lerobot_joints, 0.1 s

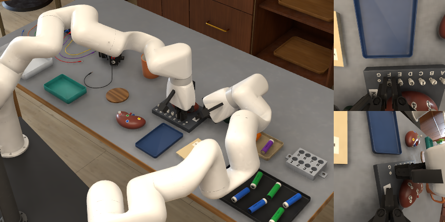R joints 150 -78 -105 72 -26 77 -158, 623 -88 43, -37 63 -69, 4 75 66, 0. L joints 48 38 -16 84 11 59 -143, 569 -39 49, 1 0 -100, -13 99 0, 8. Camera -399 -1216 1332, 47 61 -64, 78 -63 -3
{"right_j1.pos": 149.6, "right_j2.pos": -78.3, "right_j3.pos": -104.9, "right_j4.pos": 71.8, "right_j5.pos": -26.3, "right_j6.pos": 77.4, "right_j7.pos": -157.9, "right_grip.pos": 0, "left_j1.pos": 47.6, "left_j2.pos": 38.2, "left_j3.pos": -15.6, "left_j4.pos": 84.2, "left_j5.pos": 11.2, "left_j6.pos": 58.8, "left_j7.pos": -143.0, "left_grip.pos": 9}

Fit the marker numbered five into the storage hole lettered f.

{"right_j1.pos": 150.1, "right_j2.pos": -78.9, "right_j3.pos": -106.1, "right_j4.pos": 71.7, "right_j5.pos": -26.9, "right_j6.pos": 77.1, "right_j7.pos": -157.8, "right_grip.pos": 1, "left_j1.pos": 47.5, "left_j2.pos": 38.6, "left_j3.pos": -15.4, "left_j4.pos": 84.1, "left_j5.pos": 11.3, "left_j6.pos": 58.7, "left_j7.pos": -143.1, "left_grip.pos": 0}
